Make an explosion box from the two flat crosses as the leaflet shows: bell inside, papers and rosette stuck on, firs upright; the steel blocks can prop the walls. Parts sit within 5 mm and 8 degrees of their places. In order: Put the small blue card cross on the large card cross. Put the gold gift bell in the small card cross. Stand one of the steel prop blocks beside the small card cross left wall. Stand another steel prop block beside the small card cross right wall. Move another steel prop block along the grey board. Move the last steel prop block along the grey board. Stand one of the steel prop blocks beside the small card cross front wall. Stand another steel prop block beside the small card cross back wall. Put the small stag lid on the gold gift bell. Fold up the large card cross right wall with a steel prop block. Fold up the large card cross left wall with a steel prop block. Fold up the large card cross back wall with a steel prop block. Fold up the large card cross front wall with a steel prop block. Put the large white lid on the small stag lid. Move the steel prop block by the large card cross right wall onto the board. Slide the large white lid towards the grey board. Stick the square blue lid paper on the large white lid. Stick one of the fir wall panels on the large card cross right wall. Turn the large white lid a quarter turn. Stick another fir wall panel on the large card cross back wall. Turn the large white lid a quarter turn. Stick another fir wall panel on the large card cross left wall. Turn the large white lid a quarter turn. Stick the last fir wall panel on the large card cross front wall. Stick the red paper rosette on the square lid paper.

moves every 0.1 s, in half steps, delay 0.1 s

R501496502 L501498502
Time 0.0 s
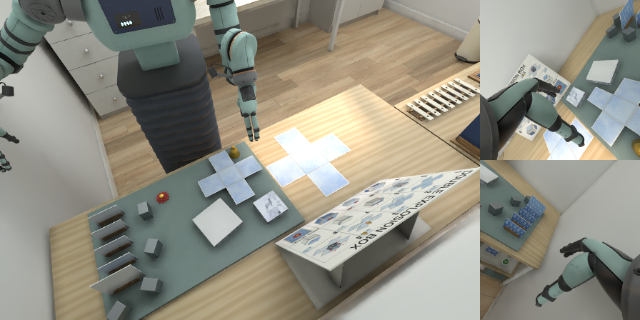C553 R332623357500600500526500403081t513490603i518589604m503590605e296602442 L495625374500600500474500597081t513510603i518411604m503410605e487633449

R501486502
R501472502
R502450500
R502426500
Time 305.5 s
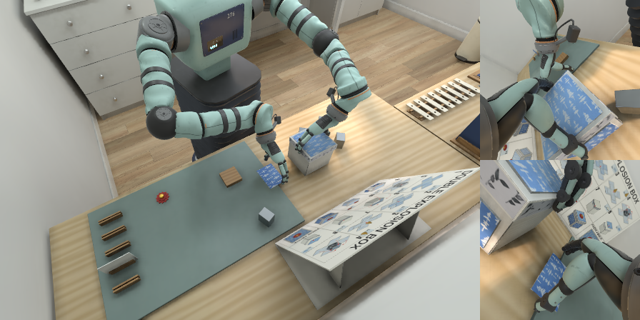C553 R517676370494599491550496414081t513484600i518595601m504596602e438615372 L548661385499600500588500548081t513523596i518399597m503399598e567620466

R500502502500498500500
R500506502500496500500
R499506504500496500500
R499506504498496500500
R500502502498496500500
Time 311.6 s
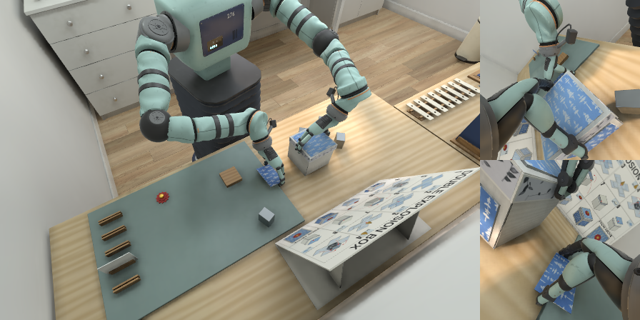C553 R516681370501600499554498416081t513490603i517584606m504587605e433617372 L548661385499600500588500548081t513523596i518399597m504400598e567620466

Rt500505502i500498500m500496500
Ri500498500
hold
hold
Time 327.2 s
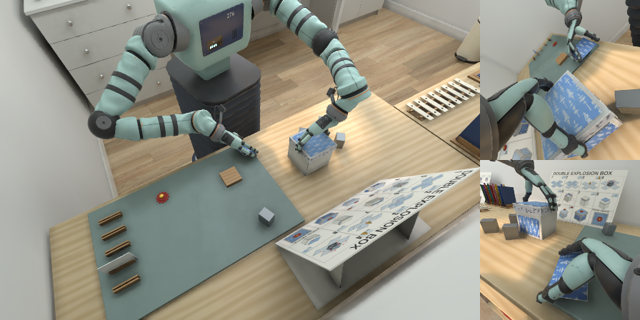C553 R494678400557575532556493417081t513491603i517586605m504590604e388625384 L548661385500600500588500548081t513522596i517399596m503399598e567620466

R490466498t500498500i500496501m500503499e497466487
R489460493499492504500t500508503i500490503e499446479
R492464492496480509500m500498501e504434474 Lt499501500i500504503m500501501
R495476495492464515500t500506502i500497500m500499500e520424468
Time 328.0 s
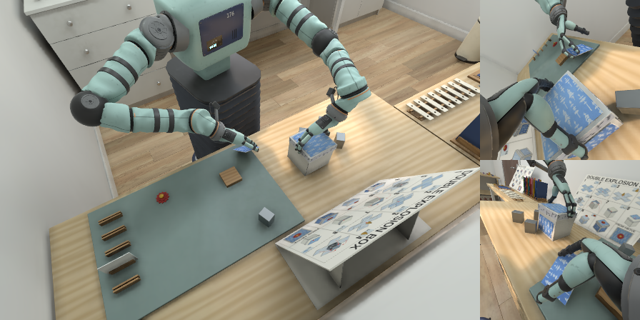C553 R491670398530586542584497447081t513492604i517580607m504596602e394602375 L548661385499600500588500548081t513523596i517399597m503400599e567619466

R504496501480444514500t500503501
R504498501478444513500t500505501i500505498m500498500
R502498500477446511500t500507502i500504499
R500498500473446508500
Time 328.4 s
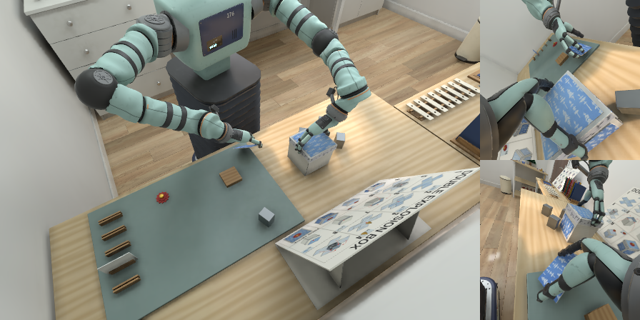C553 R491670397505593535599500485080t513496605i517580607m504596602e410584370 L548661385499600500588500548081t513523596i517399597m503400599e567619466

R500500502474446506500
R500502502474446504500
R500502502473444502500m500499501
R497500503474446498500
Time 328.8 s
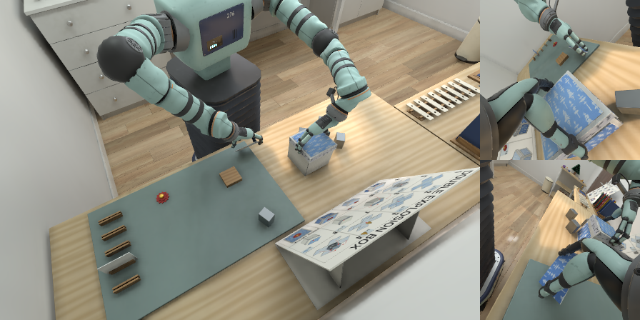C553 R491671396492598515597504525076t513499606i517582606m504595602e431568372 L548661385499600500588500548081t513523596i517399597m503400599e567619466

R497500503476450497500
R497500503482460498500
R498500501488472497500
R500498502494486499500
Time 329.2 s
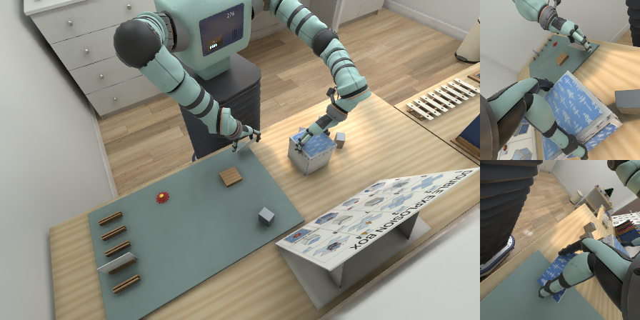C553 R490672396492600497583508555076t513500606i517582606m503594603e441562375 L548661385499600500588500548081t513523596i517399597m503400599e567619466

hold
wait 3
R500498502
hold
hold
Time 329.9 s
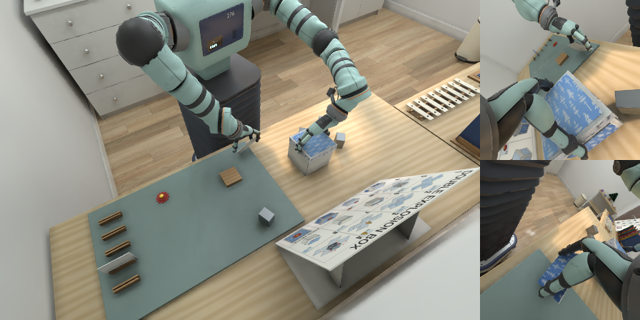C553 R490672396493600495581509558076t513500606i517582606m503594603e442562375 L548661385499600500588500548081t513523596i517399597m503400599e567619466

hold
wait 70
R502496500506512499500
R504496499515524499500
R505498497518530500500 Li499503501m501501500
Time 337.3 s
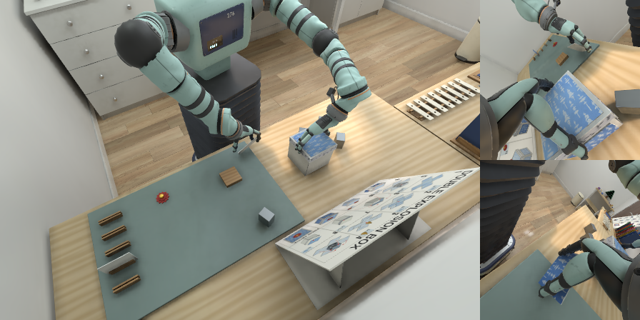C553 R491672396492600499585507553076t513500606i517582606m503594603e441562375 L548661385499600500588501548081t513523596i517399597m503400599e567619466

R503498495521534499500e467528484
R503496495521534499500
R503498495520534501500
R503500497520534501500
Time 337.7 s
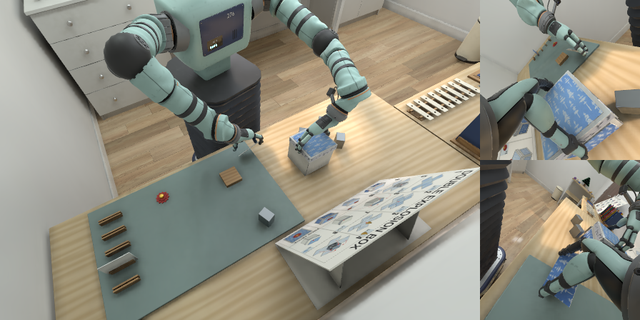C553 R492672395495598517595500531076t513500606i517582606m503594603e435567372 L548661385499600500588500548081t513523596i517399597m504400598e567620466

R502500499521534499500
R500500498521534499500
R499500498519534498500
R497500497519534498500
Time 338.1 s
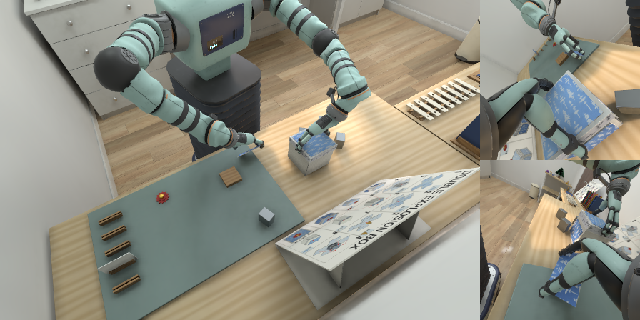C553 R492672394501595533600497505076t513500606i517582606m503594603e427573370 L548661385500600500588500548081t513523596i517399597m504400598e567620466

R497502497521532499500 Li500504502m499501500
R496504499521532499500
R496504501521534499500
R495504503521534499500
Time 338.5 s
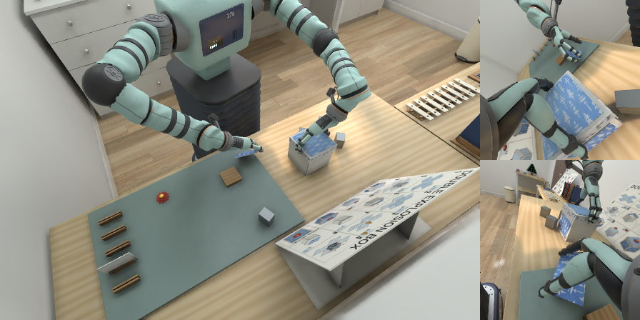C553 R492673394512588546598498479076t513500606i517582606m503594603e416581369 L548661385499600500588500548081t513523596i517399597m503400598e567620466

R495504503521534499500
R493504504521534499500
R491504504521534499500
R492504506521536499500
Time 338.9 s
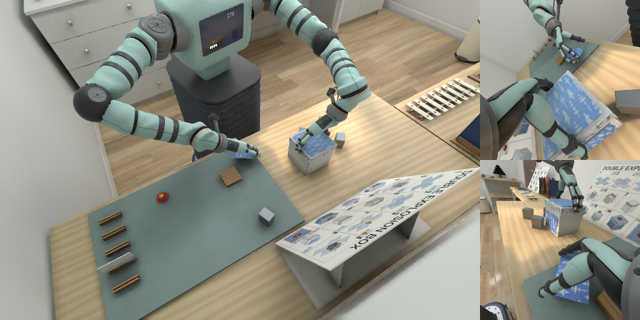C553 R491674394525580555589503455076t513500606i517582606m504594603e401595371 L548661385500600500588500548081t513523596i517399597m503400598e567620466

R492506506521536499500
R492506506517532498500
R495504505515526499500
R497500503508514500500
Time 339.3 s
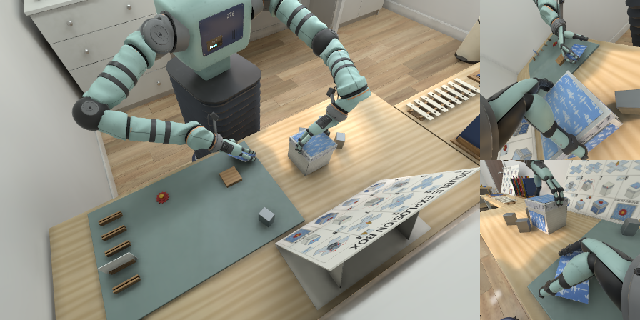C553 R490675395539572557575511435076t513500606i517582606m503594603e390609378 L548661385500600500588500548081t513523596i517399597m503400598e567620466

R501498504502504499500
R501498504
hold
hold
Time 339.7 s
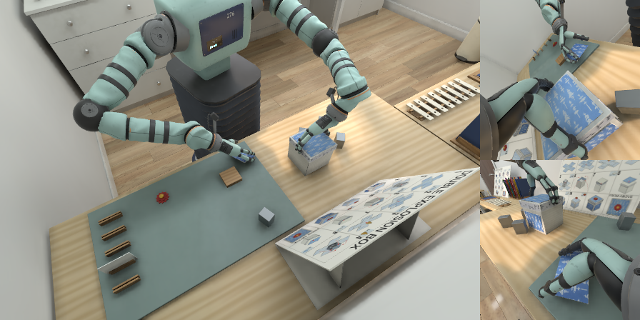C553 R490676395542570558572512432076t513500606i517582606m503594603e387612380 L548661385500600500588500548081t513523596i517399597m503400598e567620466

hold
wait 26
R505494503503508507500
R509492504507518514500
R511490507510522519500e518504492
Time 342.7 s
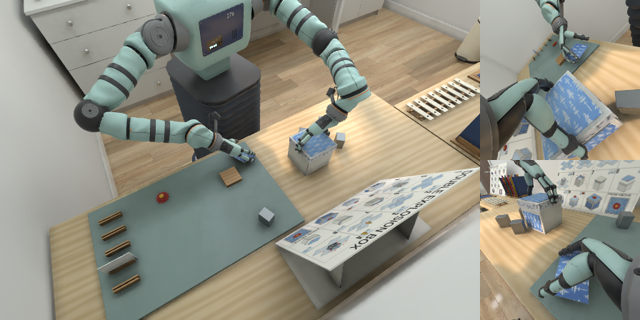C553 R490675395542570557569516429076t513500606i517582606m504594603e388612380 L548661385500600500588500548081t513523596i517399597m503400598e567620466

R513488507513524522500e525502487
R515488506514524520500e527504488
R513490505514522518500e527504488
R514490503513520515500e527504490
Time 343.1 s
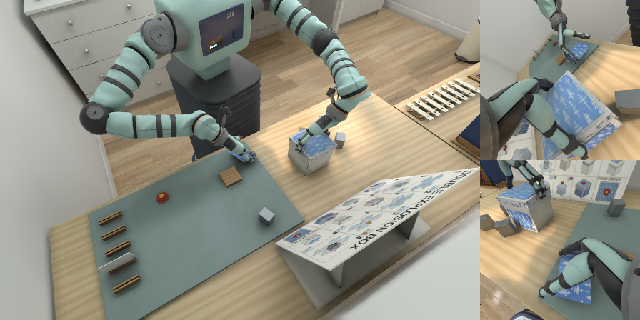C553 R493674396542571557552533421076t513500606i517582606m504594603e392614378 L548661385500600500588500548081t513523596i517399597m503400598e567620466

R515490497509516512500
R516492491504508507500
R517494488
R513486487495492495500
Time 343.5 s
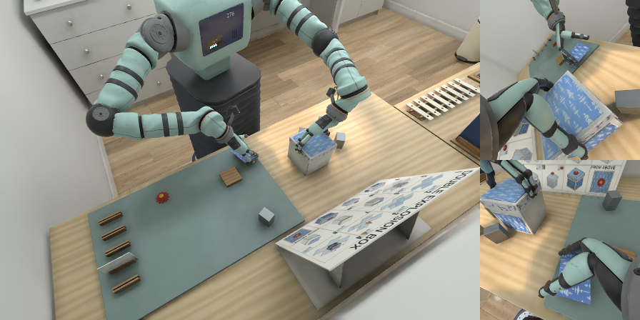C553 R496672395542570558542542419076t513500606i517582606m504594603e397614376 L548661385500600500588500548081t513523596i517399597m503400598e567619466

R505476489491484488500
R500472492489484485500
R499474496491486486500
R499484498494490490500
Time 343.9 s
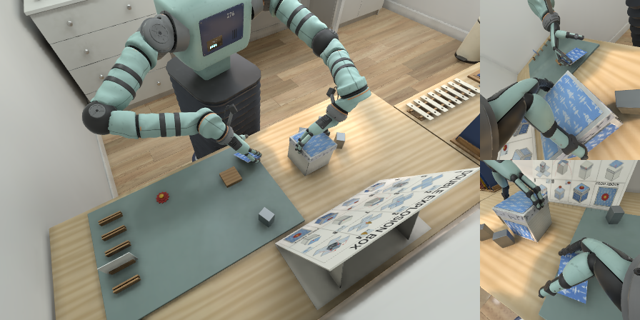C553 R498668392542570557553533422076t513500606i517582606m504594603e396611376 L548661385500600500588500548081t513523596i517399597m503400598e567619466

hold
hold
hold
hold
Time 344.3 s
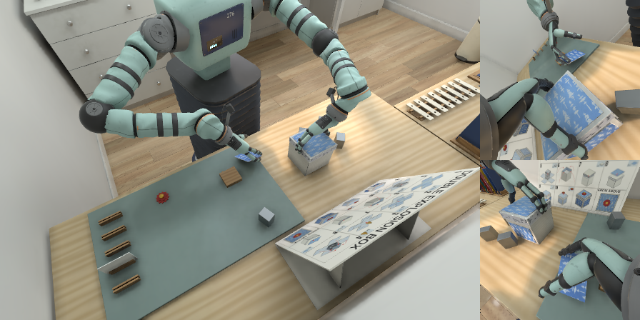C553 R497667391542570557556530423076t513500606i517582606m504594603e394610376 L548661385500600500588500548081t513523596i517399597m503400598e567619466

hold
hold
hold
hold
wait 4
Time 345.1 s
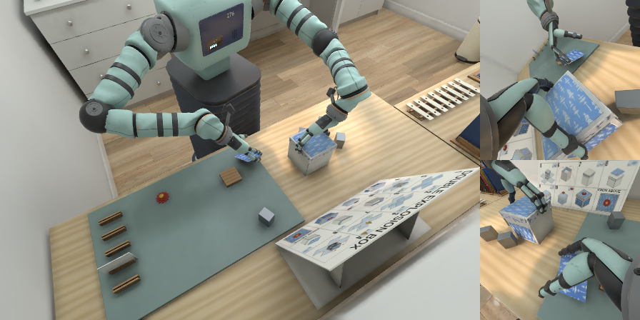C553 R497667391542570558556530423076t513500606i517582606m504594603e394610376 L548661385500600500588500548081t513523596i517399597m503400598e567619466

hold
hold
hold
hold
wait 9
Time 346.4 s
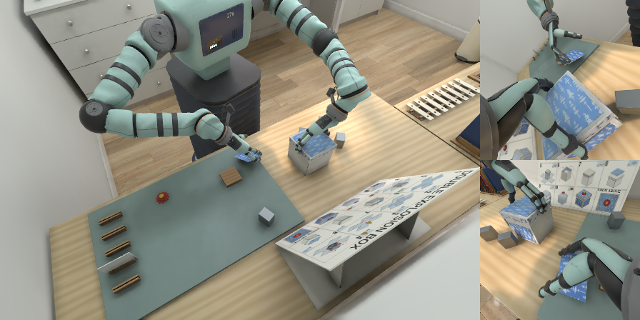C553 R497667391542570558556530423076t513500606i517582606m504594603e394610376 L548661385500600500588500548081t513523596i517399597m503400598e567619466

hold
hold
hold
hold
hold
hold
hold
hold
hold
hold
Li501503502m501500500
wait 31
Lt501499500i499504501m499501500
hold
hold
hold
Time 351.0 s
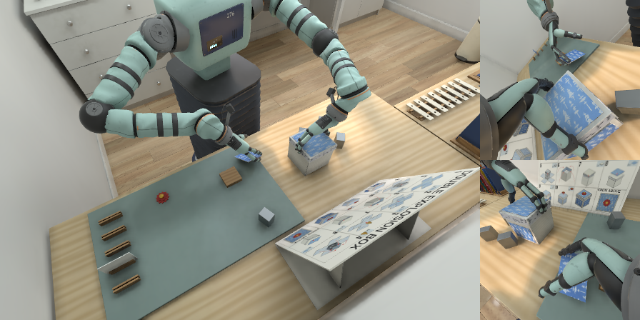C553 R497667391542570558556530423076t513500606i517582606m504594603e394610376 L548661385500600500588500548081t513522596i517399596m503400598e567619466

hold
hold
hold
hold
Lt499500500i500503502m501501501
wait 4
R500498502505496495500
R498498500509492488500
R497500495512488484500
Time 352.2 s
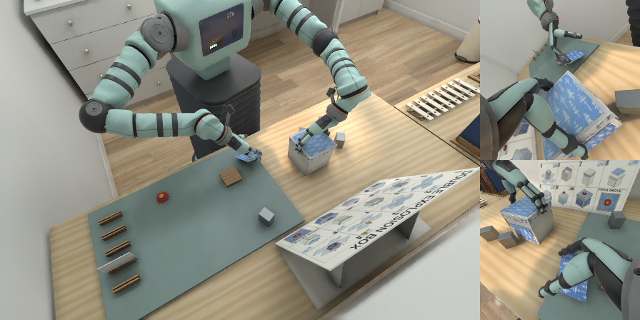C553 R497667391543568559558530424076t513500606i517582606m504594603e394610376 L548661385499600500588500548081t513523596i518399597m504400599e567619466

R497500495514486483500
R499498494514488483500
R500498492514490483500
R499500494516488483500
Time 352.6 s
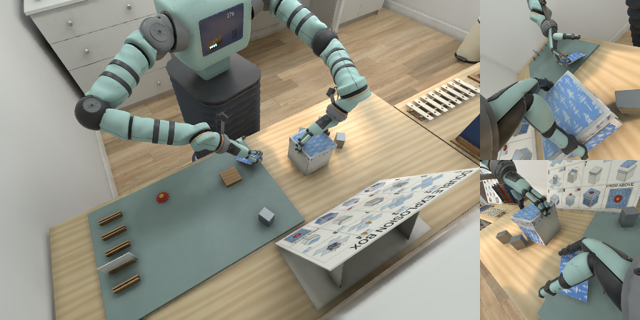C553 R497667390544556570568530433076t513500606i517582606m504594603e394606375 L548661385500600500588500548081t513523596i518399597m504400599e567620466

R499498496516488483500
R501498494516488485500
R504498493513490489500
R509496490508496494500
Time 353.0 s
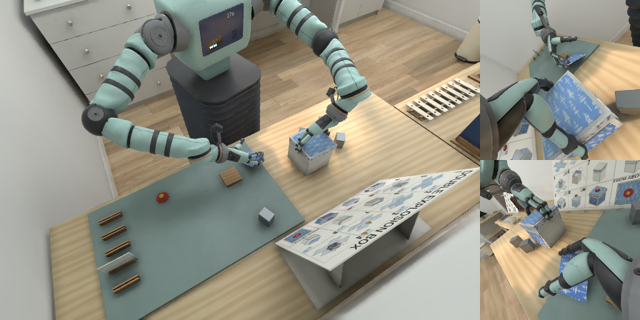C553 R497667388544542579577528443076t513500606i517582606m504594603e392617379 L548661385500600500588500548081t513523596i518399597m504400599e567620466

R513496487
R513496487500500498500
R511498490
R505498495
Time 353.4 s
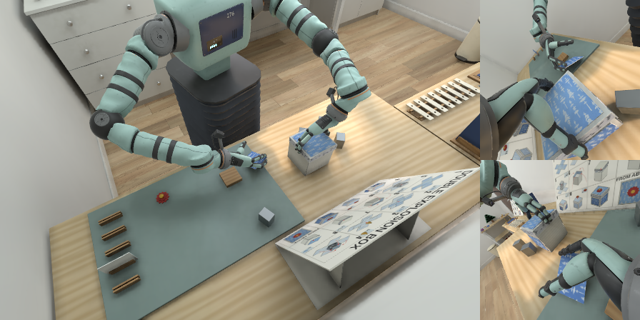C553 R499667385543538582579528445076t513500606i517582606m504594603e394622380 L548661385499600500588500548081t513523596i518399597m504400599e567620466

hold
R501496502
hold
hold
hold
